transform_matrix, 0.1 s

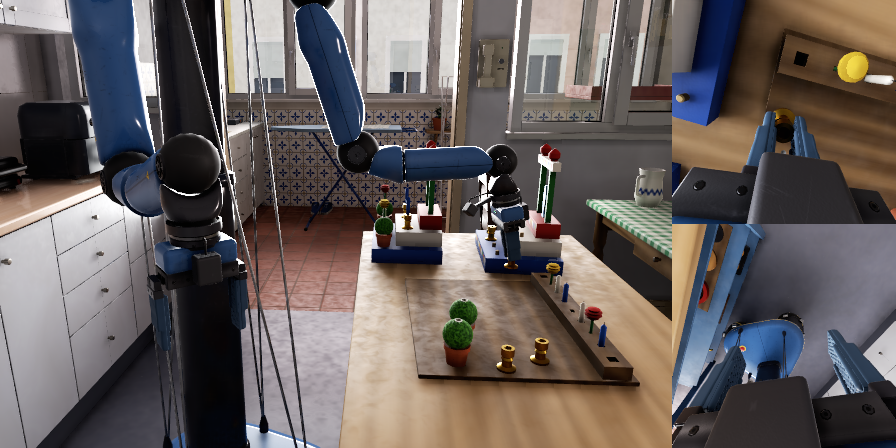R 480 -216 166, 0 0 -100, 0 -100 0, 94. L 372 576 87, 12 17 -98, 83 -56 0, 20. Base. Camera 1123 -431 495, -80 54 -27, 56 83 0
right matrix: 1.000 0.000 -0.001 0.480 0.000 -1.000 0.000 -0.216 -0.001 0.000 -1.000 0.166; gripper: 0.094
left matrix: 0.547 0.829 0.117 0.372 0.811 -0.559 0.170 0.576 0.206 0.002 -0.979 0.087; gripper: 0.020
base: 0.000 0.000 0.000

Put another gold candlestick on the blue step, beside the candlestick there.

right matrix: 1.000 0.000 0.000 0.480 0.000 -1.000 0.000 -0.216 0.000 0.000 -1.000 0.166
left matrix: 0.526 0.843 0.113 0.327 0.825 -0.538 0.173 0.599 0.206 0.002 -0.979 0.099; gripper: 0.000
